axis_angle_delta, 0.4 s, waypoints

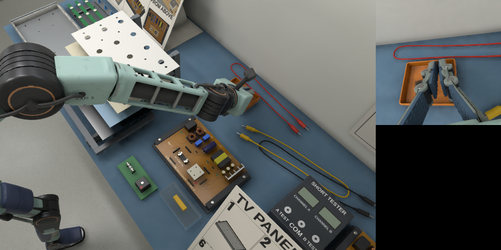R 862 172 49, 61 45 -64, 58 -81 -2, 5. Base. Camera 545 -308 754, 13 50 -85, 97 -26 0

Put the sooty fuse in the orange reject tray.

position: 0.0 0.2 -1.7; rotation: 0.73 -0.34 0.60 0.7; gripper: 0.0
base: 0.0 0.0 0.0
